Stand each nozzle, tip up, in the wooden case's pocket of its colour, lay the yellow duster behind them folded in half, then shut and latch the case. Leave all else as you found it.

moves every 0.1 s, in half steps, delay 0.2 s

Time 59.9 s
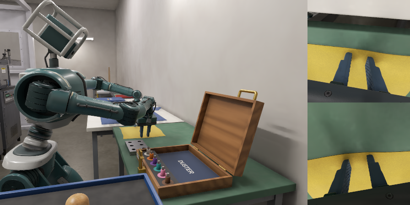C509 R485594539490597524407500462030e471541453 L472593591504597475599499512025e398522614

L498512502500500502494
R502510500500500500494
L498512502500500502494
R502510500500500500494
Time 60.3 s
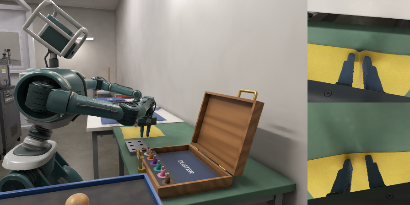C509 R485594539490597524407500462022e471541453 L472593591504597475599499512016e398522614

L498512502500500502497
R502510500498500500494
L498512502500500502497
R502510500500500500496
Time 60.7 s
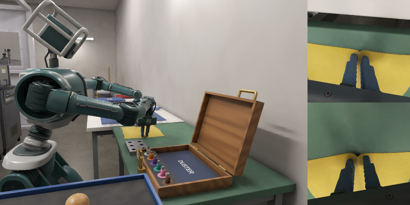C509 R484594539490597524408500462012e471541453 L472593591504597474599499512008e398522614

L498512502500500502497
R502510500500500500497
hold
L498512502500502502504
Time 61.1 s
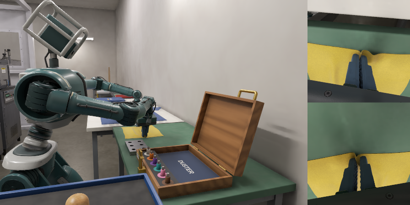C509 R484594539490596525408500461003e471542453 L473593591504596474599499512002e398522614

hold
R502510498498502500497
hold
hold
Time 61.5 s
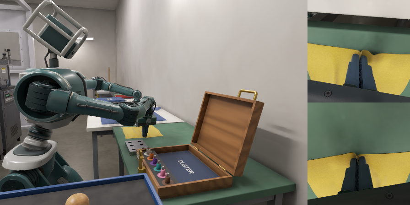C509 R484594539490596525408500462002e471542453 L473593591504596474599499511003e398522614

R504510499498500502504
hold
hold
R502486500 L498490502
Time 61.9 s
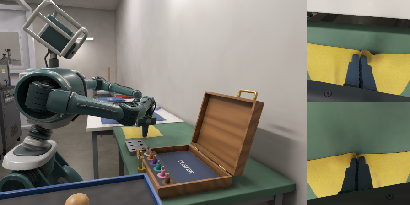C509 R484594539490597524408500462003e471541454 L473593591504596474599499511003e398522614

R502462500e508474493 L498466502
R500430500 L500432500
R500410498500500500500 L498412498e490478500
R500400500 L500404500e492476500
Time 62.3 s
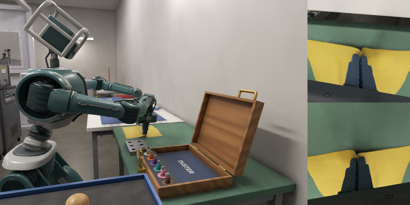C509 R485587539490597524407500462003e472537453 L472586591503596474599500511002e397521615

R500402500 L502406500e496476499
R501402496500500500500 L503406495500502500500
R504404489500500498500 L507408485
R517416469501500496500 L517416467502500498500
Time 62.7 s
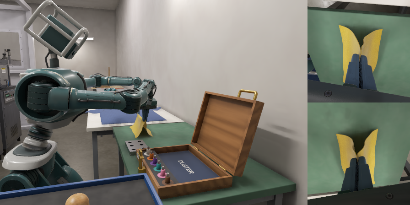C509 R485568539490597524407500462003e474529454 L472568591503596474599500511002e396517615

R530430447501500494500 L530430447503500495500
R540456427502500492500 L540454427502500492500
R545476414502500490500e522490419 L545476414502500490500
R549494406502498490500e518502408 L548494408503498488500
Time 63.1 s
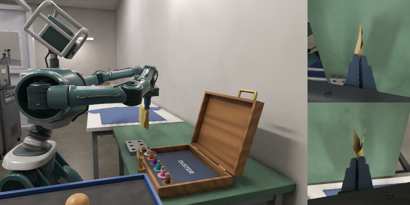C509 R490550529495597525407505463003e477520445 L478550580506597475599496510002e403512613

R551498405502498490500e511506408 L551500405503498488500e556480477
R551502407502500490500e506510413 L551502407502498490500e559482474
R551500407502500490500e500508416 L549500406503500488500e562482468
R550502409502498490500e495508419 L548500408503500488500e561482464
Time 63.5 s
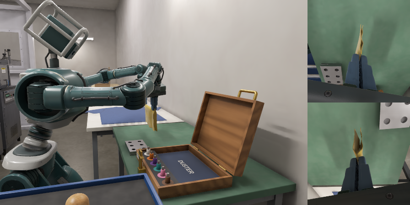C509 R501549509502596527408512462003e479521426 L488550560514596477599489511002e415508608

R550502409502498490500 L548500408503500488500
R551500407502500490500 L551502407501498488500
R551500407502500490500 L549502406501498488500
R551500407500500490500 L551500407503498488500
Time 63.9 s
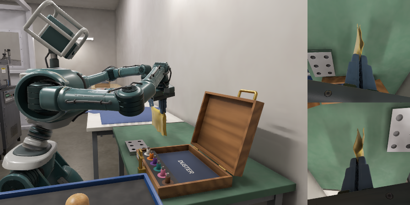C509 R512550489508595529410520462003e478523409 L498550540521595479597481511002e429504599

R549500406500498490500 L550500409502500490500e561484435
R551500407503498488500 L549500406502500490500
R551500407504500489500e474500439 L548500408503498488500
R551500407503500488500 L549500406503498488500
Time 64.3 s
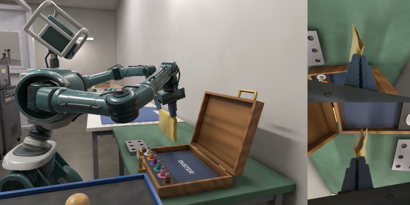C509 R521550471514594530412526461003e475524398 L508550522527594480596475512002e439502589

R551500407502500490500 L551502407503500488500
R551500407502500490500 L550502409503500488500
R551500407503500488500 L550500409503498488500e536496409
R551500407503500488500 L548498408503498488500e531496404
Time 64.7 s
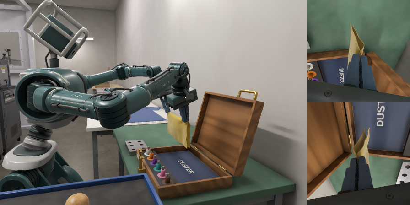C509 R532550451521592532414533461003e469525386 L518550502535592483594467512002e450501572

R551500407502500490500 L548498408503500488500e528502400
R547498414502500492500 L547500414502500490500
R541502425499500494500 L543502425
R537512434499500496500 L536512436
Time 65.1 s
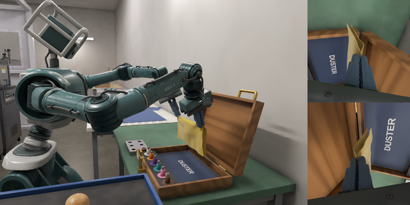C509 R542550431528590534417540462003e465525380 L528550482541590484591460512002e457501552

R532526447 L530528447500500498500
R519548469 L519548469
R505564487 L506564489500500500500
R489566494499500504500e487520485 L490566498499500504500e505528503
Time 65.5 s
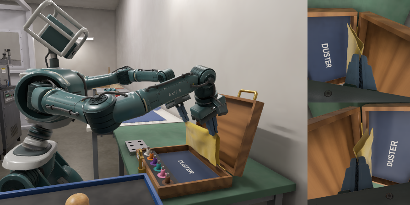C509 R549554418529589534418542461003e464526379 L535554468543589485590458512002e459506533

R477560493498500508500 L477560495499500506500e505520507
R466554489498500510500 L463554490496500509500e503516515
R456554486495500513500 L455554488495500513500
R454552486495500515500 L454552486495500515500
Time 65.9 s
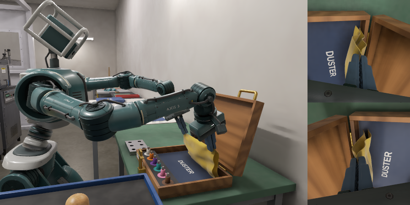C509 R546567417526591533416538461003e462530377 L532567467540590484591461512002e460512532

R454554486495500515500 L454554486497500516500
R454554486497500514500 L454554486497500514500
R452552486497500514500 L454552486497500514500
R454548486497500514500 L453546488497500514500
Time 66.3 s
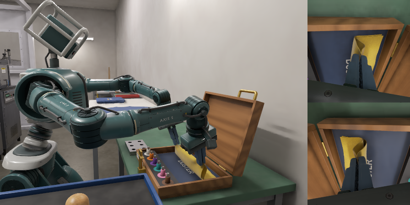C509 R535580413516594530413527460003e456534371 L521580464529594481595473513002e461518535

R458540487495500513500 L455540488495500513500
R461530490496500511500 L461530490496500511500e501512504
R469518491498500510500 L469520491498500510500e500504500
R481510494499500506500 L481508494
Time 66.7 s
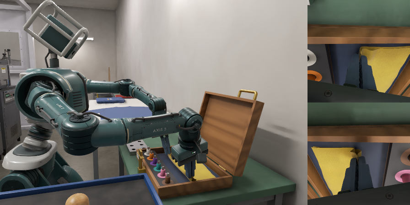C509 R526588411507596527410518459003e452536368 L512589461521595478597482514002e461523536

hold
hold
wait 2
R500500500500500500516 L500504500500500500516
hold
